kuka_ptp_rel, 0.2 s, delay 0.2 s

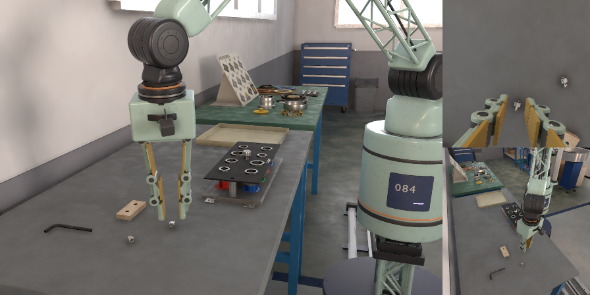R joints 36 48 84 -5 53 125, 718 -535 855, -10 -1 -100, 36 -93 -2, 31. Torso joints 37. Base. Camera 1432 -188 1218, -91 -30 -29, -31 95 -1

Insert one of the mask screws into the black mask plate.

PTP_REL {A1 0.01, A2 0.05, A3 -0.06, A4 0.01, A5 0.03, A6 -0.02}
